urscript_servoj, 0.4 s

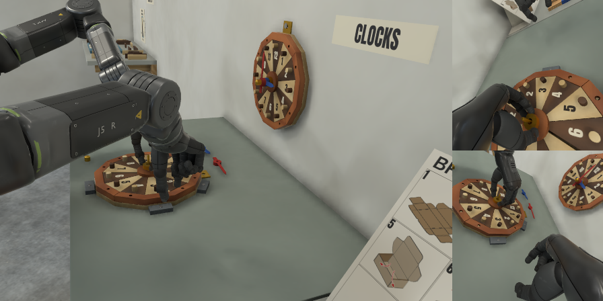R joints 131 75 -120 120 106 -54 -10, 414 -259 124, -1 0 -100, 64 77 0, 23, tips 15 20 125, 15 73 125, 7 43 74, -10 40 66, -21 39 60. L joints 118 28 -119 119 70 -38 52, 417 1 55, 0 1 -100, -63 77 1, 22, tips 15 -28 124, 24 -65 125, 6 -65 125, -10 -40 59, -21 -39 54. Torso joints 247. Base. Camera 274 -843 455, 36 85 -39, 93 -37 5
servoj([2.2806, 1.3138, -2.0911, 2.0860, 1.8587, -0.9418, -0.1809]) # right
rq_move(195) # right
set_thumb([0.015, 0.020, 0.125]) # right
set_index([0.015, 0.073, 0.125]) # right
set_middle([0.007, 0.043, 0.074]) # right
set_ring([-0.010, 0.040, 0.066]) # right
set_little([-0.021, 0.039, 0.060]) # right
servoj([2.0642, 0.4924, -2.0759, 2.0772, 1.2163, -0.6658, 0.9145]) # left
rq_move(196) # left
set_thumb([0.015, -0.028, 0.124]) # left
set_index([0.024, -0.065, 0.125]) # left
set_middle([0.006, -0.065, 0.125]) # left
set_ring([-0.010, -0.040, 0.059]) # left
set_little([-0.021, -0.039, 0.054]) # left
set_torso([0.247])
set_base([0.000, 0.000, 0.0000])

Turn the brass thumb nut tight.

servoj([2.2803, 1.3133, -2.0915, 2.0870, 1.8572, -0.9407, -0.1798]) # right
set_thumb([0.015, 0.021, 0.124]) # right
set_index([0.015, 0.074, 0.125]) # right
set_middle([0.007, 0.044, 0.073]) # right
set_ring([-0.010, 0.040, 0.065]) # right
servoj([1.9012, 0.5563, -1.9159, 1.9037, 1.8099, -0.6762, -0.1689]) # left
rq_move(236) # left
set_thumb([0.016, -0.036, 0.122]) # left
set_index([0.023, -0.059, 0.124]) # left
set_middle([0.006, -0.061, 0.124]) # left
set_ring([-0.011, -0.042, 0.056]) # left
set_little([-0.021, -0.041, 0.051]) # left
